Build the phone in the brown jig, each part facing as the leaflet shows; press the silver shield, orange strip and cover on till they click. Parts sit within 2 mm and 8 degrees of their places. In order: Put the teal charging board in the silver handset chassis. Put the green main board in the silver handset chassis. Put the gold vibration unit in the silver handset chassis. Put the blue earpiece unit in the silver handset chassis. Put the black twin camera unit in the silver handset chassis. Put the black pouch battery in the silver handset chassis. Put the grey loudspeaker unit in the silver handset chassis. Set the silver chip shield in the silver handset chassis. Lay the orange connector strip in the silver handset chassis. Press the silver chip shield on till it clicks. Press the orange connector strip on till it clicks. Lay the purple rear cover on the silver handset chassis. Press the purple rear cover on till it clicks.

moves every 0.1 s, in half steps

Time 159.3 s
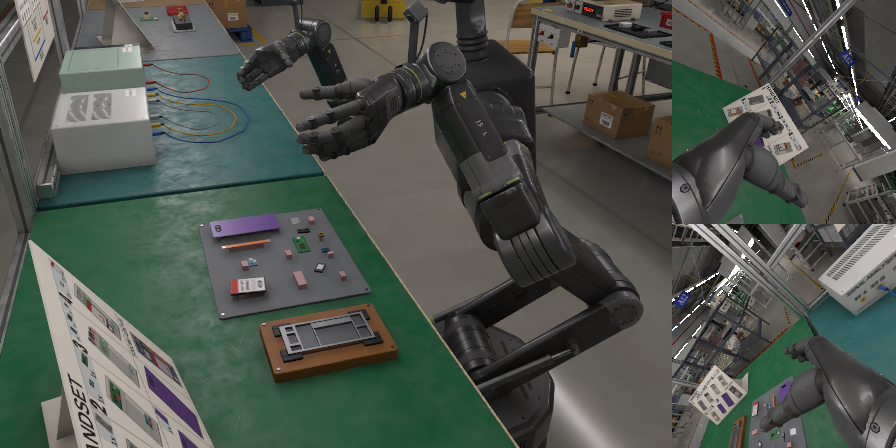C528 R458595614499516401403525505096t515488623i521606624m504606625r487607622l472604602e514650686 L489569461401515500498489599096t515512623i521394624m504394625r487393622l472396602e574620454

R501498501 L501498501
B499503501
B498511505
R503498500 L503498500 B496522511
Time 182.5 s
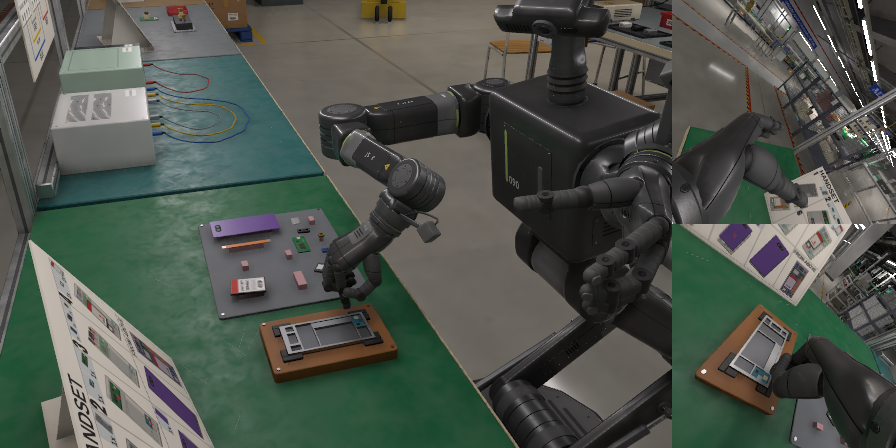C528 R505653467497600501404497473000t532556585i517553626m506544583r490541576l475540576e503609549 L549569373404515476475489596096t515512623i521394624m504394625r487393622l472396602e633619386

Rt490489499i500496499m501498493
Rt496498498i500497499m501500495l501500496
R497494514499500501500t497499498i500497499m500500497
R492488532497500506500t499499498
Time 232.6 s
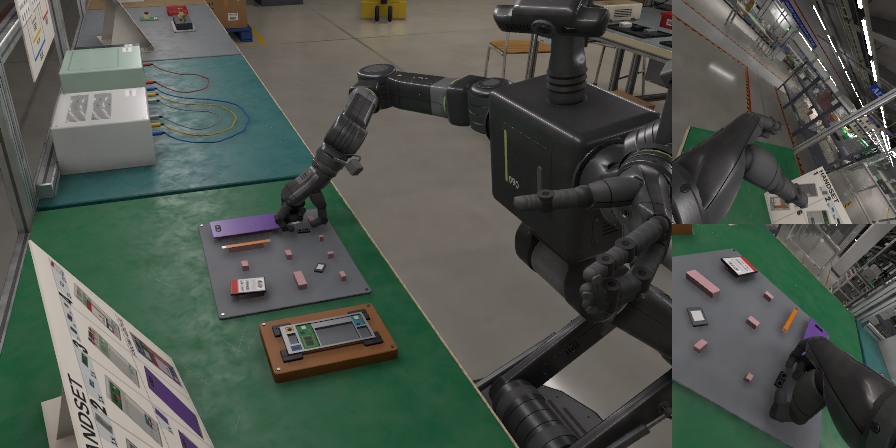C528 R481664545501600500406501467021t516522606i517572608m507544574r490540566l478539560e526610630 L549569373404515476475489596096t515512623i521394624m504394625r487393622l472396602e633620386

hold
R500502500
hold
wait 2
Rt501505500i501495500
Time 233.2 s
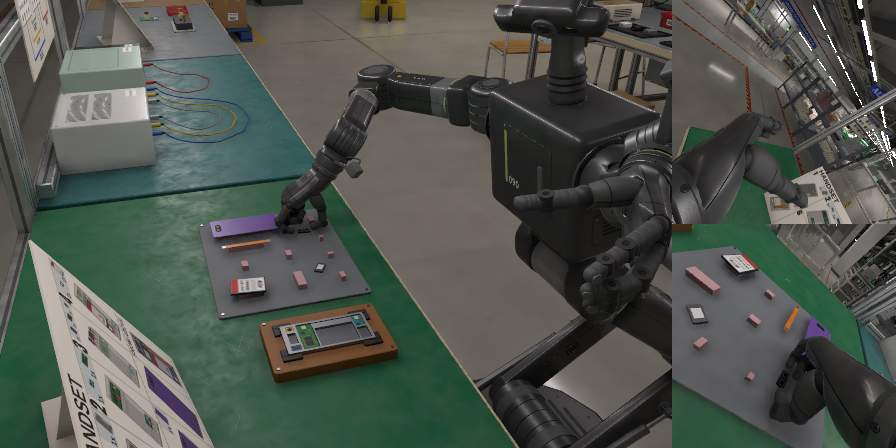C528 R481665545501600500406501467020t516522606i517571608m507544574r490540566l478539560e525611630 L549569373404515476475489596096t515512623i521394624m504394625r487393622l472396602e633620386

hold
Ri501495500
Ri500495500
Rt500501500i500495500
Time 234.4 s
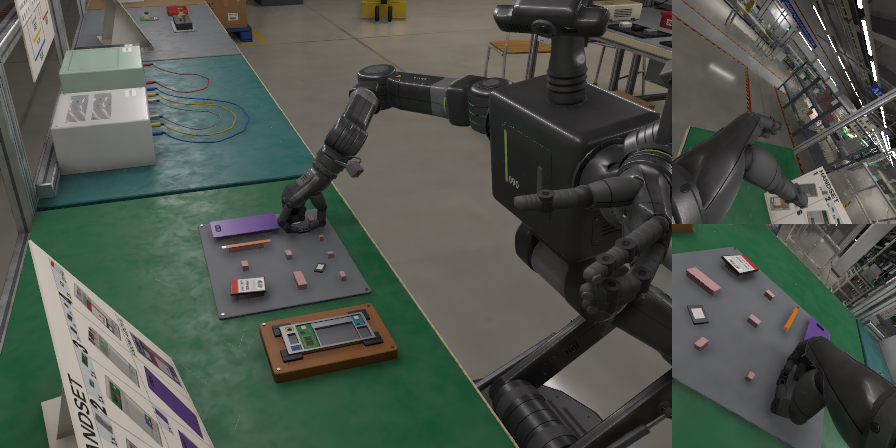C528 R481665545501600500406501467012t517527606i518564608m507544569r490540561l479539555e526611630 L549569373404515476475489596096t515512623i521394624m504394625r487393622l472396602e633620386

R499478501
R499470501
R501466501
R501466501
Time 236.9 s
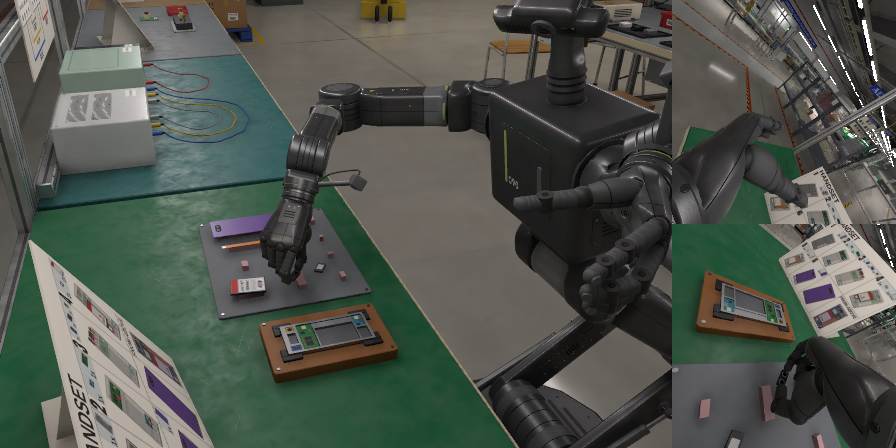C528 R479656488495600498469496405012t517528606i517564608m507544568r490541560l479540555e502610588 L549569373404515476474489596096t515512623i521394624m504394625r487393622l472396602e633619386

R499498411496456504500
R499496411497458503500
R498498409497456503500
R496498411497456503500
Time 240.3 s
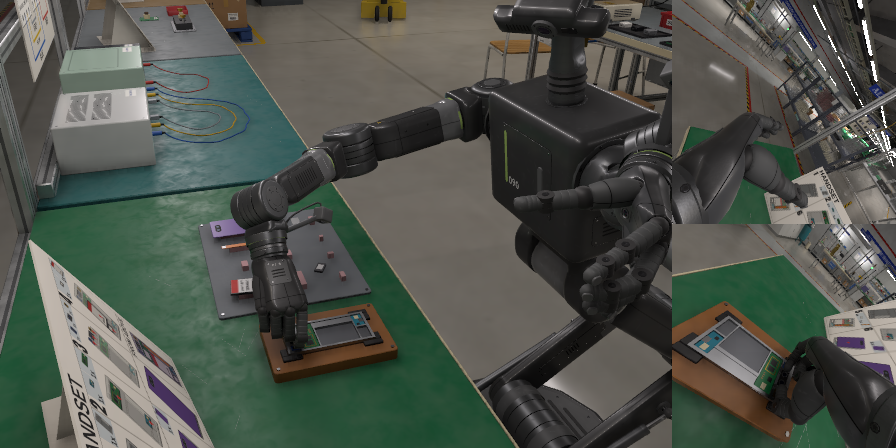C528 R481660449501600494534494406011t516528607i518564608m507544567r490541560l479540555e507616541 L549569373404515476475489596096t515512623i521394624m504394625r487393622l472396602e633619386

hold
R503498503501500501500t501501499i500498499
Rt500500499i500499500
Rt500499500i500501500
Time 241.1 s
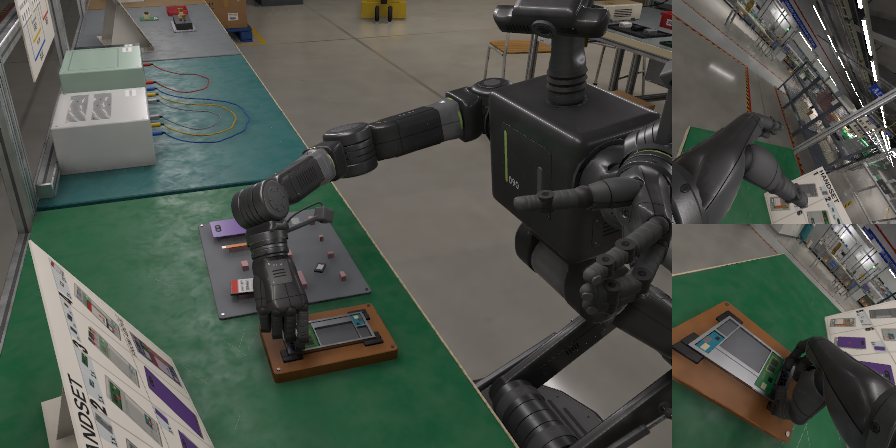C528 R482660449501600495534495406016t516525607i518568608m507544568r490541561l478540555e507615541 L549569373404515476475489596096t515512623i521394624m504394625r487393622l472396602e633619386

R500498503m500500503r500500502
R500496503i499501500m500500503r500500502l500499502
R501490501m500500503r500500502l501499503e500488497
R500482503r500500502
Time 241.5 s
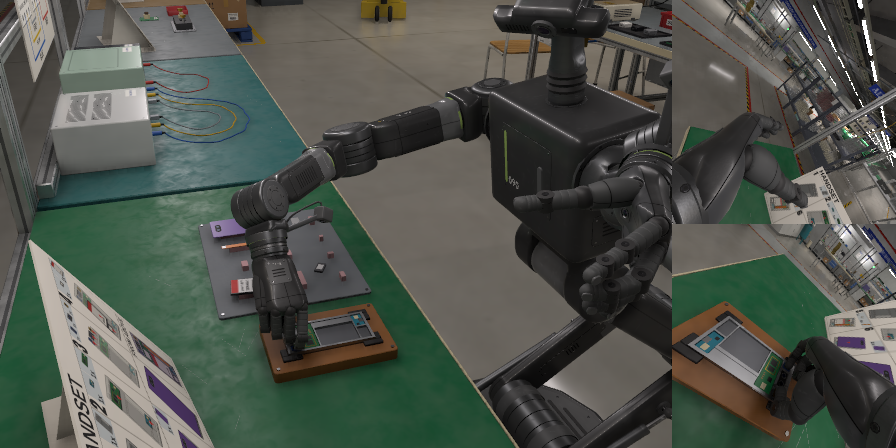C528 R482659449501600495534495406017t517525607i517569608m507544573r490541564l479539558e506615541 L549569373404515476475489596096t515512623i521394624m504394625r487393622l472396602e633619386

R495472510501502501500r500500502
R488470519504504502500m500500501l500500501
R484474523506504500500
R482482522
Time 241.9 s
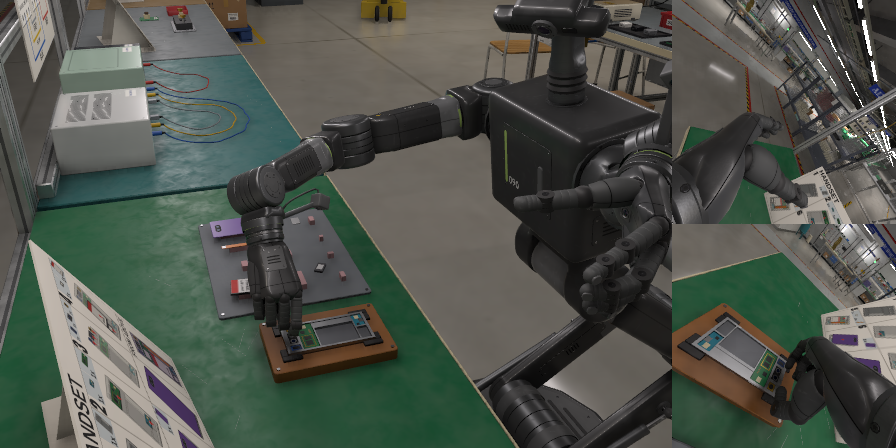C528 R479654452500600498532498405017t517525607i517569608m507544574r490541565l479539560e506611542 L549569373404515476475489596096t515512623i521394624m504394625r487393622l472396602e633619386

R488488517503502500500
R494494511r500500501
hold
R500498503
hold
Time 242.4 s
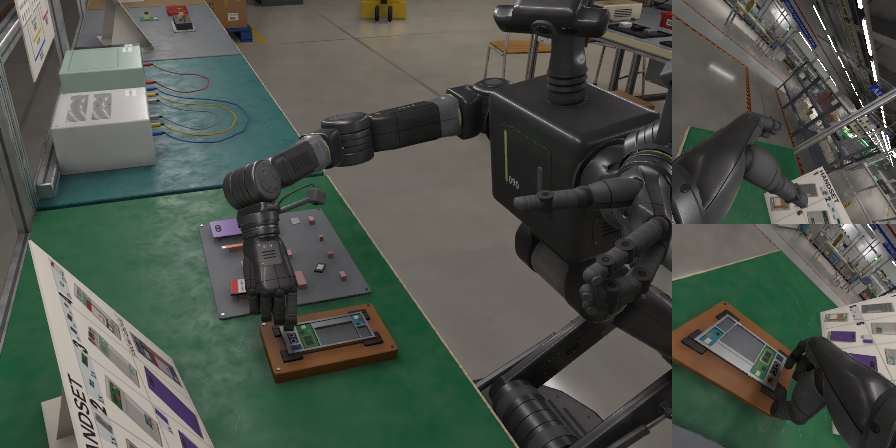C528 R477654453500600499531499405017t517525607i517569608m507544574r490541566l479539560e505611543 L549569373404515476475489596096t515512623i521394624m504394625r487393622l472396602e633619386

hold
hold
R494498517500502500500t500494500i500505500
R485498536500504500500t499489502i499511502
R468500562500508500500t498489504i498511504
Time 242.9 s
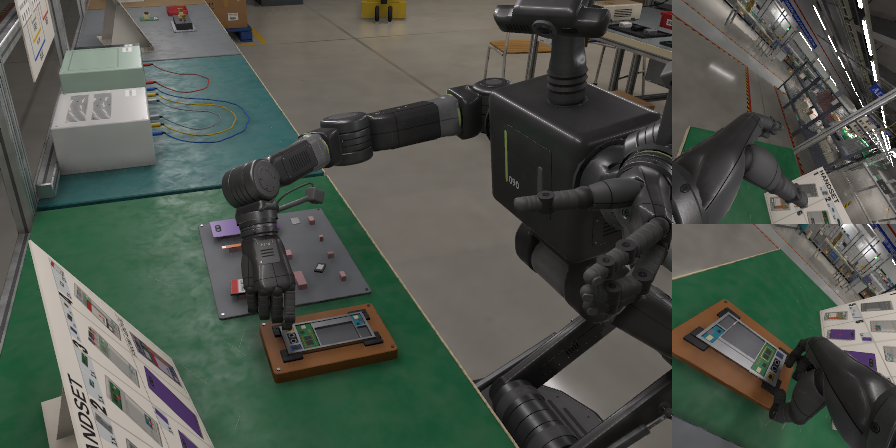C528 R476654456500600499530499405025t516519607i517575608m507544574r490541566l479539560e504611545 L549569373404515476475489596096t515512623i521394624m504394625r487393622l472396602e633619386

R460502581500508500500t499494504
R454502589500510500500e485502572
R456502590500510500500e486498570
R454502589501510501500
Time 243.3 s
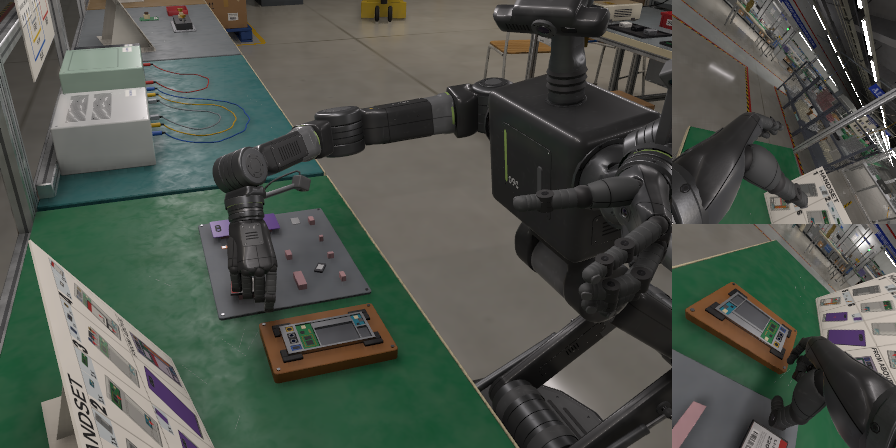C528 R468654471500600499524499403035t515513611i515581612m507544574r490541566l479539560e501612559 L549569373404515476475489596096t515512623i521394624m504394625r487393622l472396602e633619386

R456502588503510500500
R460502575501508499500
R471500560500506500500
R482500539500504500500
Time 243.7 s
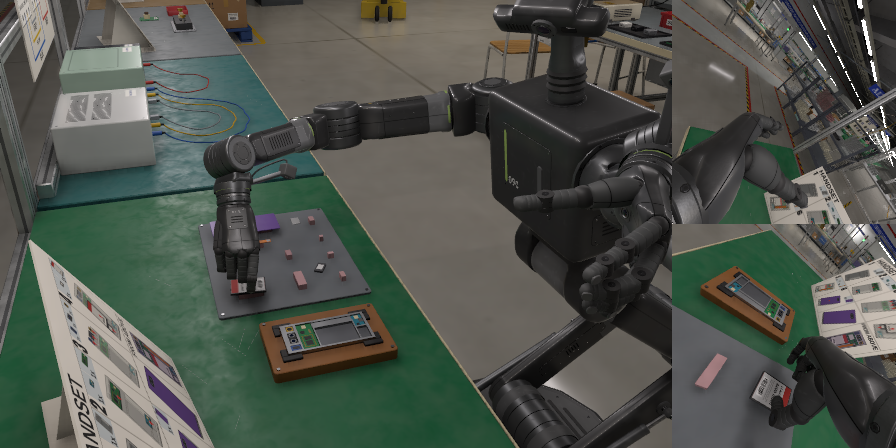C528 R460655485500600500519500402035t515513611i515581612m507544574r490541566l479539560e501613569 L549569373404515476475489596096t515512623i521394624m504394625r487393622l472396602e633619386

R489498524
hold
hold
hold
hold
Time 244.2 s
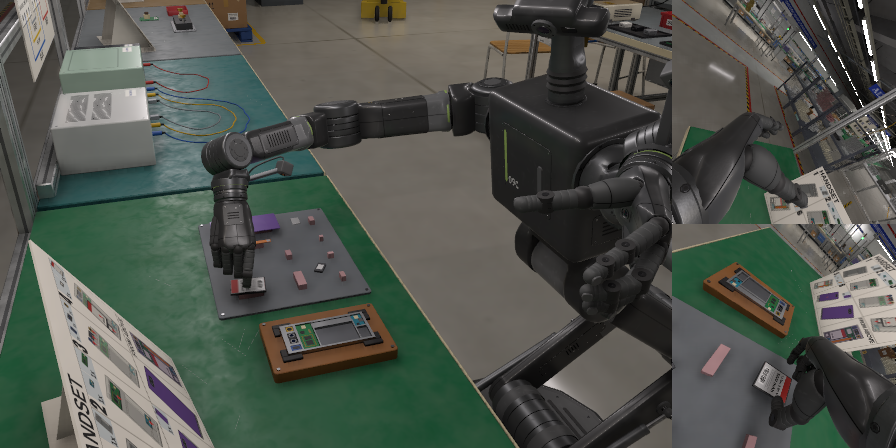C528 R459655488500600500518500402035t515513611i515581612m507544574r490541566l479539560e500613570 L549569373404515476475489596096t515512623i521394624m504394625r487393622l472396602e633619386

hold
R503512503
R503524503
R501532504
R500526503
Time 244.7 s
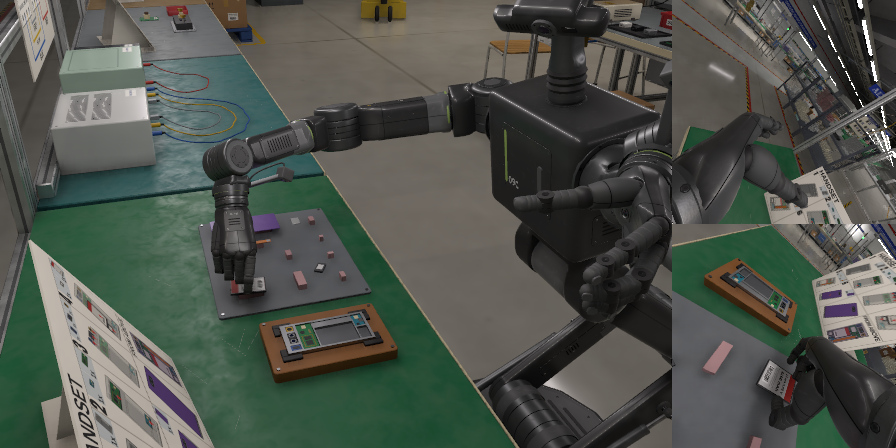C528 R459659488500600500518500402035t515513611i515581612m507544574r490541566l479539560e501615571 L549569373404515476475489596096t515512623i521394624m504394625r487393622l472396602e633619386

R501520501
R501510501
R501502501
hold
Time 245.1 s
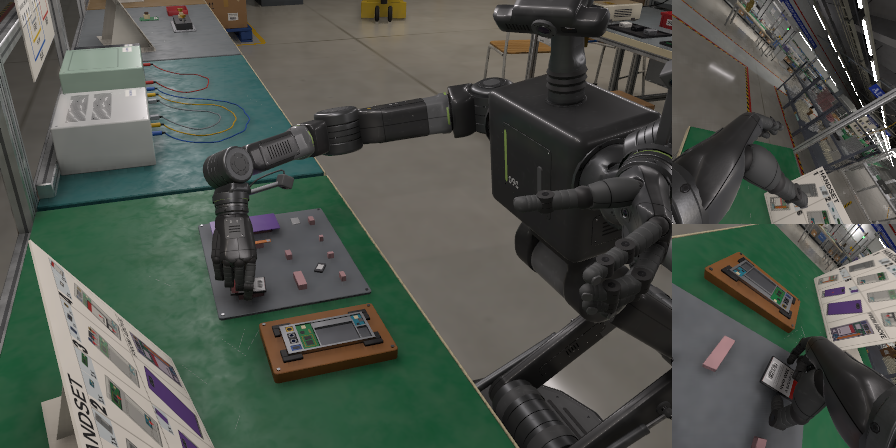C528 R459662488500600500518500402035t515513611i515581612m507544574r490541566l479539560e501616570 L549569373404515476475489596096t515512623i521394624m504394625r487393622l472396602e633619386

hold
Rt501505495i501495496
hold
Ri501496497
Rt500504499i500497499
Rt500505500i500495500
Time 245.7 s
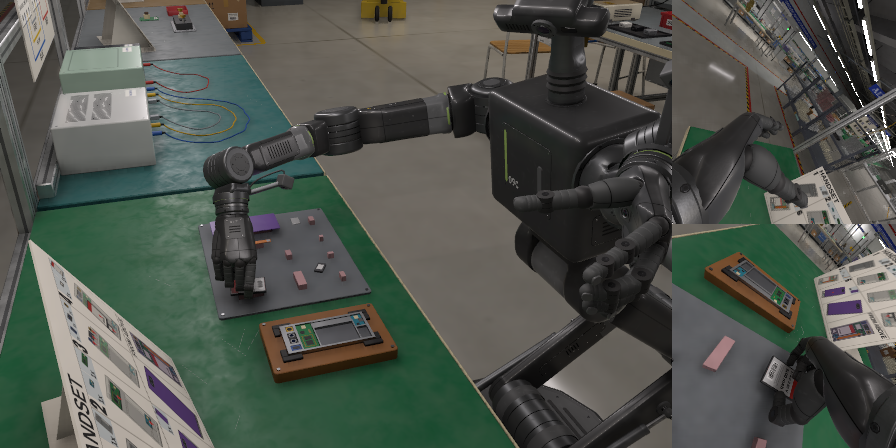C528 R459662488500600500518500402026t516519606i516575608m507544574r490541566l479539560e501616570 L549569373404515476475489596096t515512623i521394624m504394625r487393622l472396602e633619386

Ri501495500
Rt500501499i500498499r500500499
Rt500503499i500497498m500500497r500500497l500500498
Rl501500497
Rt500504499i500496499m500500497r500500497
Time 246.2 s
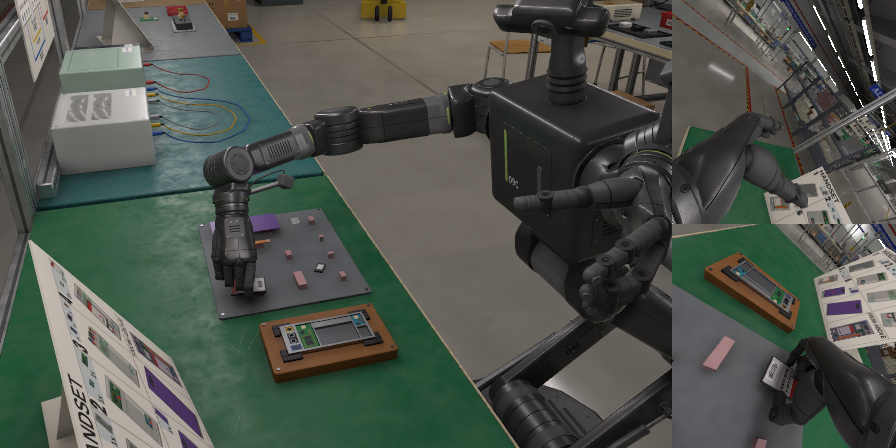C528 R459662488500600500518500402025t516519606i516575607m507544571r490541564l479539558e501616570 L549569373404515476475489596096t515512623i521394624m504394625r487393622l472396602e633619386

Rm500500497r500500497l501500497
R501494501
R501488501m500500497r500500497l500500498
R501482501
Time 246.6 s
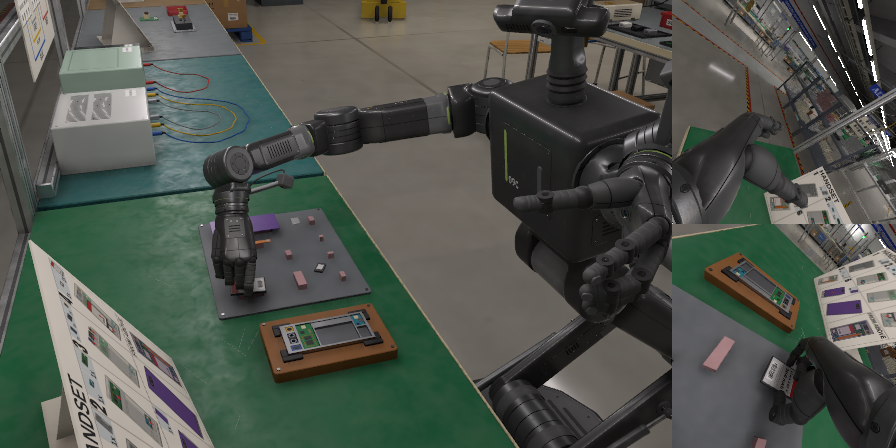C528 R459661488500600500518500402025t516519606i516575607m507544568r491540561l479539555e501616570 L549569373404515476475489596096t515512623i521394624m504394625r487393622l472396602e633619386

R501478501m500500497r499501498l500501499
R501476504e497482503
R501478504
R500482503r500501499l500501499
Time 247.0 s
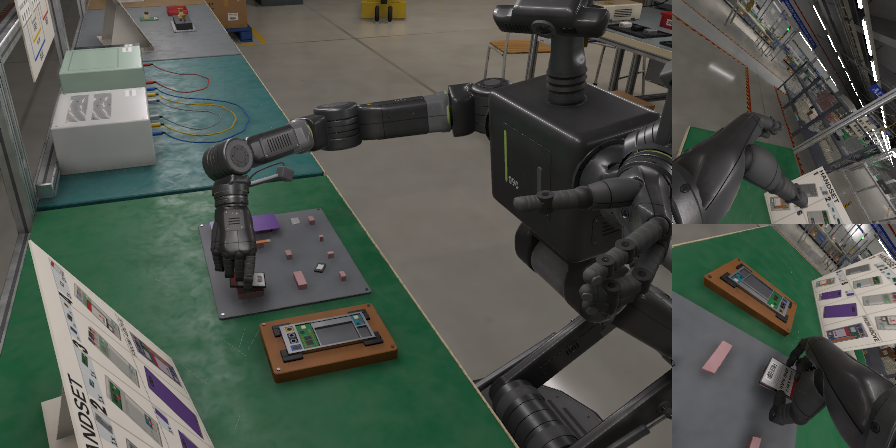C528 R459658488500600500518500402025t516519606i516575608m507544565r490541559l479540554e500613571 L549569373404515476475489596096t515512623i521394624m504394625r487393622l472396602e633619386

R501486501
R501492501
hold
hold
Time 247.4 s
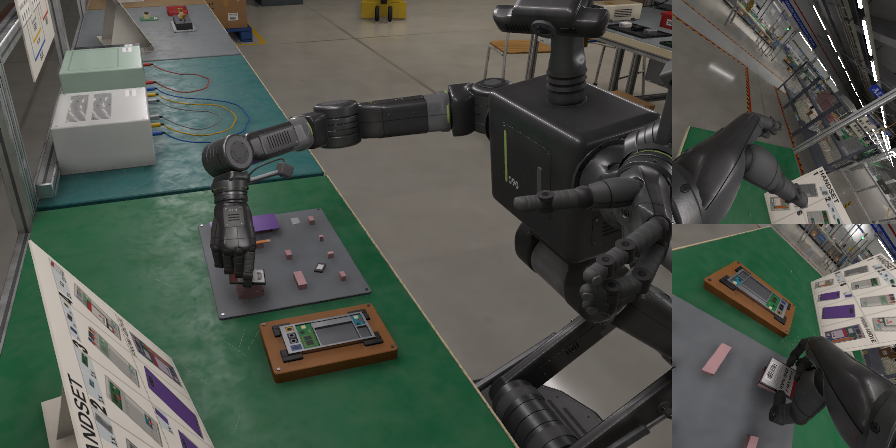C528 R459656488500600500518500402025t516519606i516575608m507544565r490542558l478541553e500613571 L549569373404515476475489596096t515512623i521394624m504394625r487393622l472396602e633619386

R517498489
R536498474499498499500
R563496453497496497500
R579496438499494496500
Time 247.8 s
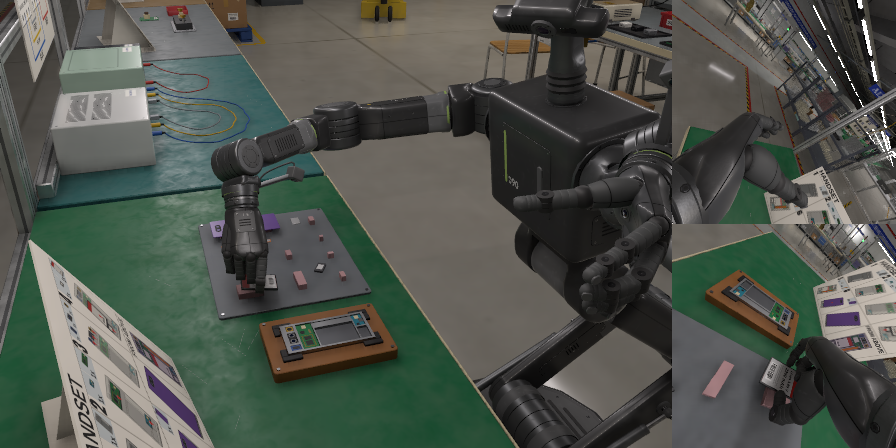C528 R466656482501600499519499402025t516519606i516575608m507544565r490542558l478541553e501613570 L549569373404515476475489596096t515512623i521394624m504394625r487393622l472396602e633619386

R590494430499492496500
R592496428497492494500e503500468
R590496430496492496500
R590496430496492496500
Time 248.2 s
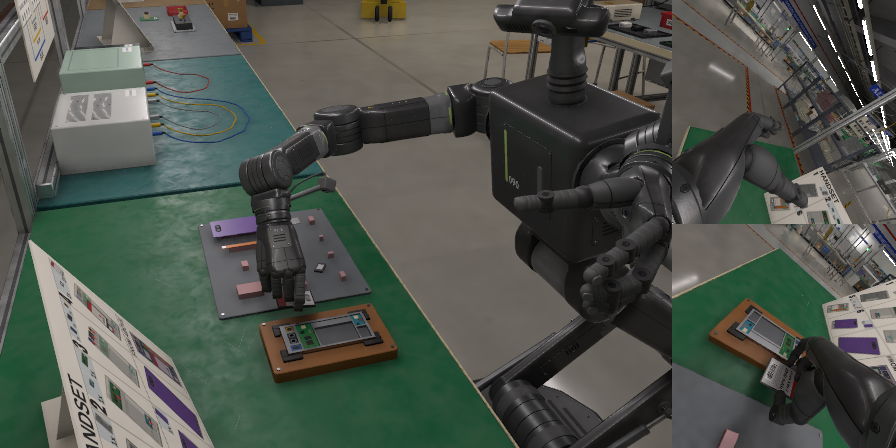C528 R483656468504600498524497403025t516519606i516575608m507544565r490542558l478541553e501614565 L549569373404515476475489596096t515512623i521394624m504394625r487393622l472396602e633619386

R590496427496492496500
R582500427497494494500
R560502436497496497500
R537506452499496499500e509500454
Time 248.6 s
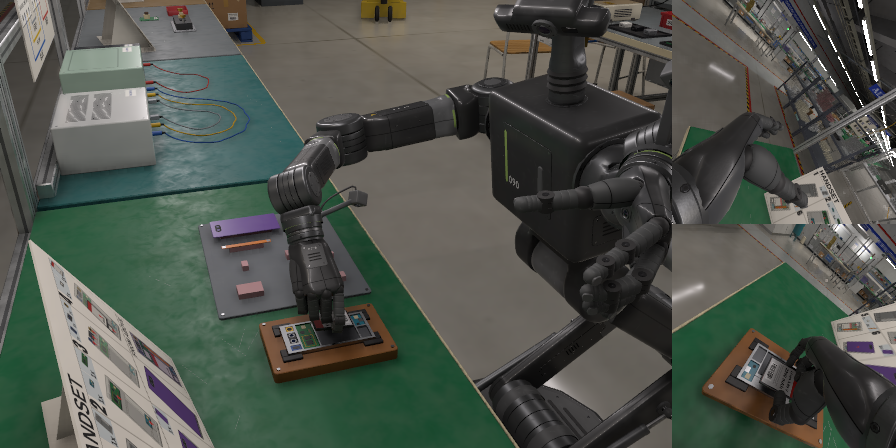C528 R497656455506600497528495404025t516519606i516575608m507544565r490542558l478541553e503615555 L549569373404515476474489596096t515512623i521394624m504394625r487393622l472396602e633619386

R517504471499498499500
R508502485
R503498494
R500498500
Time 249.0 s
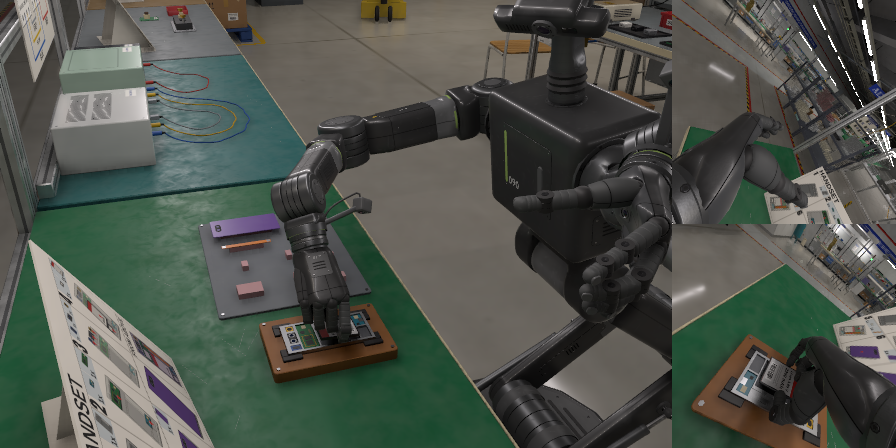C528 R499657451507600497529495404025t516519606i516575608m507544565r490542558l478541553e503615551 L549569373404515476475489596096t515512623i521394624m504394625r487393622l472396602e633619386

hold
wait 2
R500504503
R501508504499498501500
R500508506
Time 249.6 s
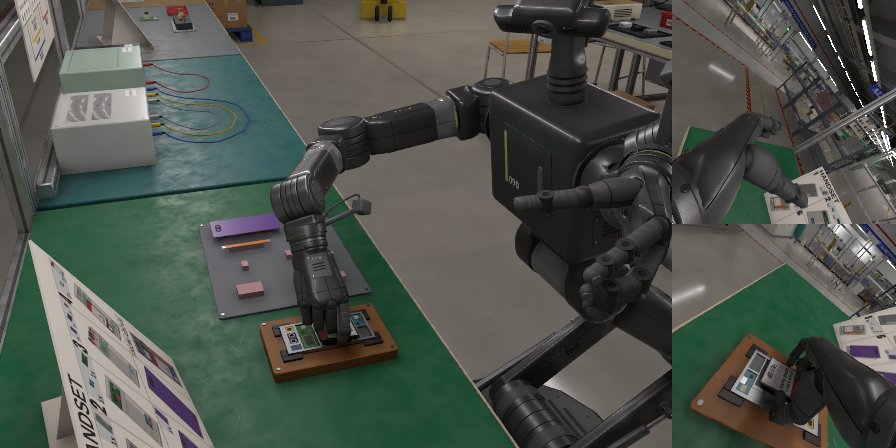C528 R499658451507600496529494404025t516519606i516575608m507544565r490542558l478541553e503616551 L549569373404515476475489596096t515512623i521394624m504394625r487393622l472396602e633619386

R501504504
R501502504
R503500506
R504500507
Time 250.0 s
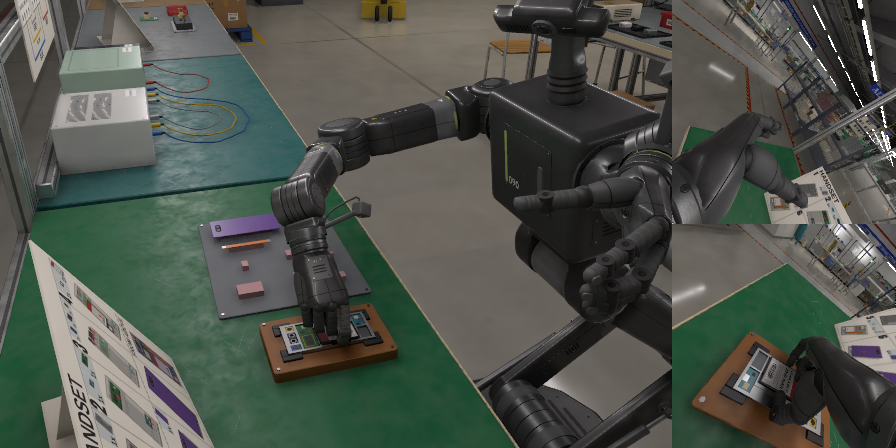C528 R499659452507600496530494405025t516519606i516575608m507544565r490542558l478541553e503617551 L549569373404515476475489596096t515512623i521394624m504394625r487393622l472396602e633619386

R503500506501500499500
R501500504503500497500
R501500501506500497500
R501500501506500497500
